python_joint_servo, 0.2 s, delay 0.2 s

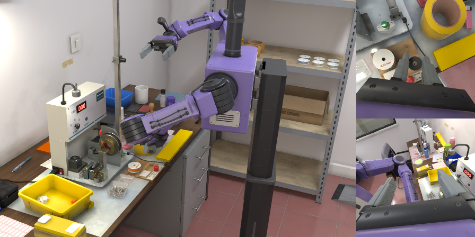R joints 158 70 45 143 -21 -21 154, 363 -32 528, 26 92 -30, 95 -30 -10, 94. L joints 68 24 70 114 11 69 48, 378 -52 90, 37 -34 -86, -68 -73 0, 30. Torso joints 795. Base. Camera -54 1572 1007, 17 -89 -41, -98 -20 4
right.servo_j([2.752, 1.216, 0.777, 2.489, -0.374, -0.360, 2.681])
right.gripper.move(0.094)
left.servo_j([1.187, 0.411, 1.226, 1.985, 0.193, 1.211, 0.843])
left.gripper.move(0.030)
torso.move(0.795)
base.move(0.000, 0.000, 0.000)

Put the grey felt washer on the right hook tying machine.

right.servo_j([2.754, 1.216, 0.777, 2.489, -0.374, -0.360, 2.683])
left.servo_j([1.341, 0.437, 1.389, 1.953, 0.468, 1.298, 0.721])
left.gripper.move(0.000)
